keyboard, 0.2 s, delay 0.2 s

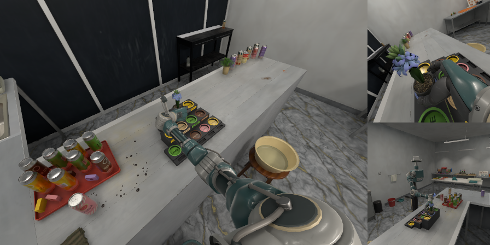R -33 579 668, -18 53 83, 98 0 21, 80, tips 16 0 124, 23 94 126, 6 97 125, -10 42 59, -22 40 53. Base. Head -28 46. Camera 718, 0 72 69, 100 0 0

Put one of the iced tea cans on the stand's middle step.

> a17 r22 s22 k2 q3 middle 0 -1 0 ring 0 0 1 little 0 0 2
